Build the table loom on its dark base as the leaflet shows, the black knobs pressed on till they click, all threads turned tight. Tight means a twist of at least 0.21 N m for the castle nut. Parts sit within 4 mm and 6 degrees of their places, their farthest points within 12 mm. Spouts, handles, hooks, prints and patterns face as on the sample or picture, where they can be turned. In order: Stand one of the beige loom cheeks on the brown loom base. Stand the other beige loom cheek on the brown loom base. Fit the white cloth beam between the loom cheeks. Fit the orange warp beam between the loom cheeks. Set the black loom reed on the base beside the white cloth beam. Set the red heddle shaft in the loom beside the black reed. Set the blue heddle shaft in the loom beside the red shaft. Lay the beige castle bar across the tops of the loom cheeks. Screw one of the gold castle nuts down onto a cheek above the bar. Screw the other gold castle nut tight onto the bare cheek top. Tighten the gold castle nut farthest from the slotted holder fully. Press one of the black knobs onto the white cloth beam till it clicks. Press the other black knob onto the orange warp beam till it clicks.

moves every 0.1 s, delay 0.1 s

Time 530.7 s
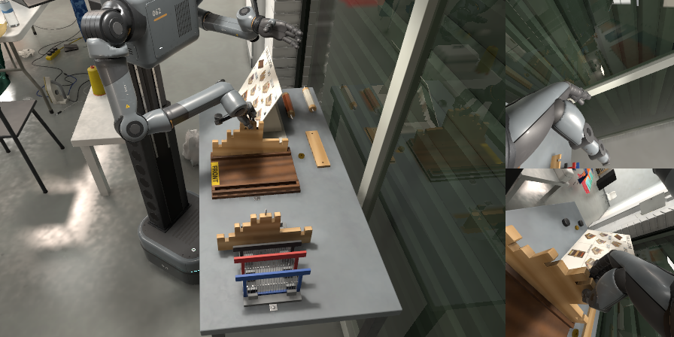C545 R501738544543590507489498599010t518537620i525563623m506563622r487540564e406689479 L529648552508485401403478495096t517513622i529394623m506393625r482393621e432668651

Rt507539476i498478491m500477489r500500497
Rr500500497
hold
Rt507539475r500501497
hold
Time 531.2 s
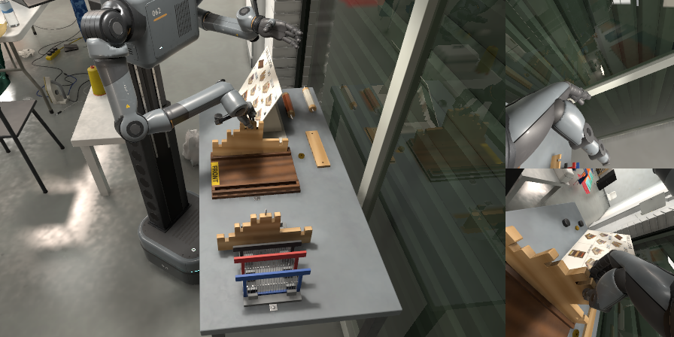C545 R500738544543590507489498599009t517537620i525563623m506563623r487541559e406689479 L528648552508485401403478495096t517513622i529394623m506393625r482393621e432668651

R500504498
R500503497501500500500r500501499
R501503496
R501502495501501500500
R501501495502501500500
R501501496502500500500
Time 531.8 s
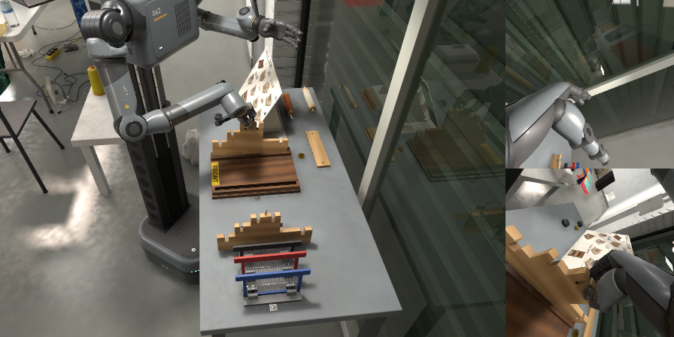C545 R501738543543590509489496599009t517537620i525563623m506563623r487542557e406688478 L528648552508485401403478495096t517513622i529394623m506393625r482393621e432668651

R500502497501500499500
R499503498500500498500
R497504498500500498500
R496505498500500498500
R495506498
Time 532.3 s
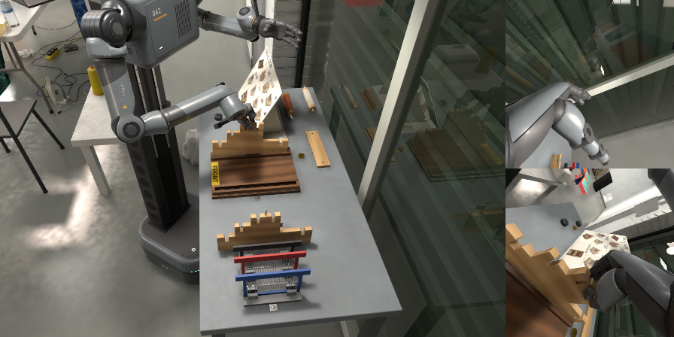C545 R500738542546588511489493599009t517537620i525563623m506563623r487542557e404688478 L528648552508485401403478495096t517513622i529394623m506393625r482393621e432668651

R495506498499500499500
R495506498
hold
hold
R495504498
R495502498500500500500
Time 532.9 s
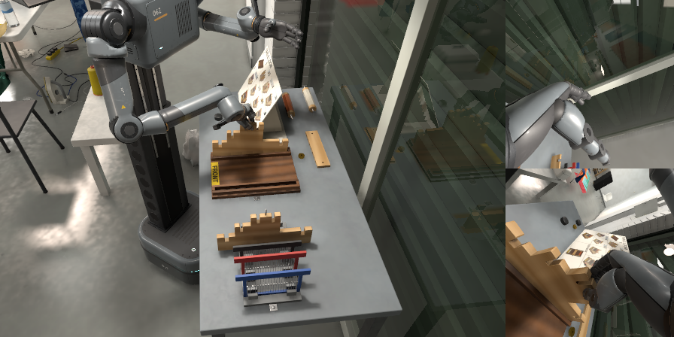C545 R500738542548587511489493599009t516537620i525563623m506563623r487542557e402688477 L529648552508485401403478495096t517513622i529394623m506393625r482393621e432668651

R495499498
R495495498
R495493499500500499500
R495492499500501497500
R495493499500500497500
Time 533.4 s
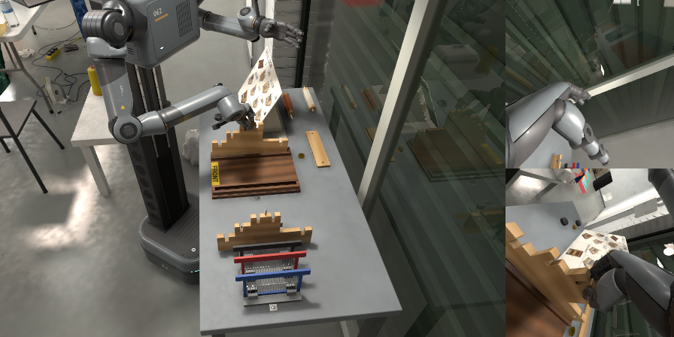C545 R500738541548587511489493599009t517537620i525563623m506563623r487542557e401688477 L529648552508485401403478495096t517513622i529394623m506393625r482393621e432668651

R495494500500500497500
R496495500500500497500
R496495499
Rt508539476m500477487r500501499
R499499500500500499500
